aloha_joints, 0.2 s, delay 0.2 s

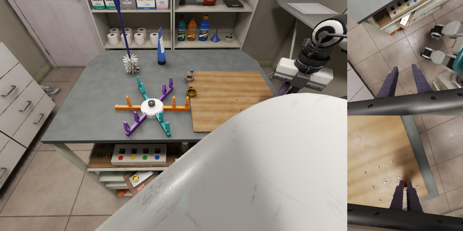R joints 81 129 -89 116 -88 83 -121, 160 -580 49, 0 0 -100, -95 -31 0, 10. L joints 101 48 -78 121 107 -103 14, 359 180 177, 0 0 -100, -88 -48 0, 40. Torso joints 373. Base. Head -42 50. Camera 127 -52 457, 47 -43 -77, -67 -74 0
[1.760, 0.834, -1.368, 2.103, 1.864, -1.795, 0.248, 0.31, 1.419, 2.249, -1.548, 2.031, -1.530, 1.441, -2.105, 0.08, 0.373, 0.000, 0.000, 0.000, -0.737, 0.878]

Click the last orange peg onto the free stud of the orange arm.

[1.761, 0.833, -1.367, 2.101, 1.866, -1.796, 0.247, 0.31, 1.411, 2.164, -1.412, 2.091, -1.479, 1.552, -1.873, 0.00, 0.372, 0.000, 0.000, 0.000, -0.735, 0.878]
